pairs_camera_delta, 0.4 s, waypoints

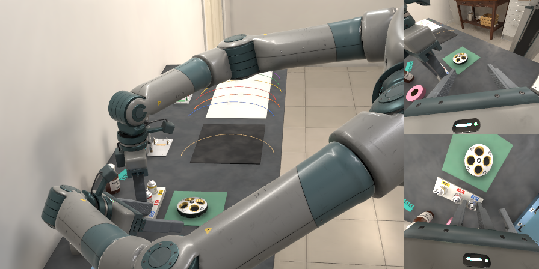R -144 173 1387, 7 89 45, 16 43 -89, 32. L -89 183 1268, 66 17 73, 68 28 -68, 97. Base. Camera 1650, -7 -89 -45

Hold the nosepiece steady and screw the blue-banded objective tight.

R: position x=+1 y=+1 z=+1 rotation rx=-0.4 ry=-0.6 rz=+0.1 grip=-6 | L: position x=+0 y=+0 z=+0 rotation rx=+0.0 ry=+0.0 rz=+0.1 | base forward=+0 left=+0 turn_left=+0.0
